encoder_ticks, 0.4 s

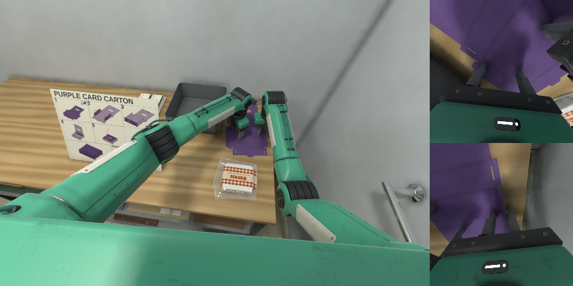R joints 37 -4 -5 65 1 -101 3, 693 -179 14, 0 1 -100, 6 -100 -1, 26. L joints 59 -6 -65 42 49 -83 -13, 693 -51 13, 0 0 -100, -83 -55 0, 70. Torso joints 736. Base. Camera 128 5 697, 58 5 -81, 8 -100 0
2468,2006,1987,2783,2055,896,2087,26,2716,1980,1307,2527,2606,1099,1898,70,736,0,0,2048

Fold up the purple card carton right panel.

2471,2005,1987,2777,2055,898,2088,0,2713,1978,1305,2521,2604,1106,1898,70,736,0,0,2048
